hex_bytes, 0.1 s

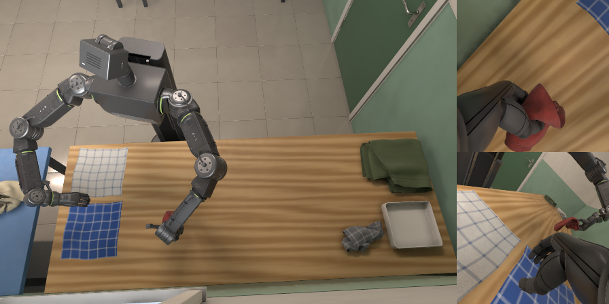R -681 1344 313, 14 99 2, 98 -14 14, 35, tips 12 16 105, 18 63 105, 3 63 105, -11 64 102, -23 65 92. L -241 1291 214, -3 61 79, -3 -79 61, 14, tips 13 -25 104, 17 -52 105, 3 -52 104, -11 -49 103, -23 -49 92. Base. Camera 2217, 0 92 38, 100 0 0

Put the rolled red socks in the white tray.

80080080080080080091A800800800800800800800800800800800800800800800800800800800800800FFA8008008008008008008008008008008008008008008007ED8347FD
